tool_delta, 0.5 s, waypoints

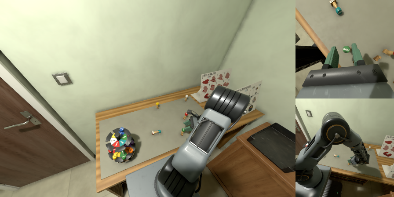R 281 640 417, -64 76 11, 17 0 98, 38. Base. Camera 764, 0 66 75, 100 0 0

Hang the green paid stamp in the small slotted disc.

R487501541499498499500 B500500500
